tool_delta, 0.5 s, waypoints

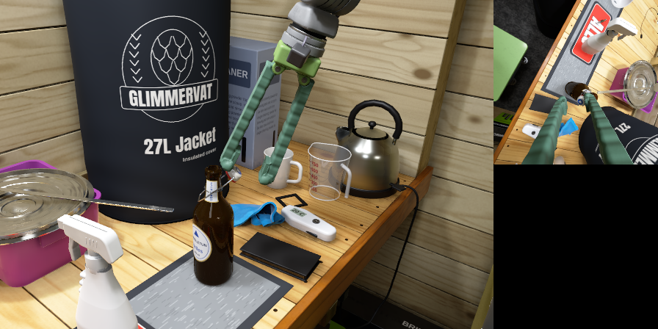R 14 331 687, -34 94 1, -94 -34 4, 48. Camera 584, 1 43 90, 100 -3 0

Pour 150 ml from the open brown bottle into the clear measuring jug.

R500487504500500500500
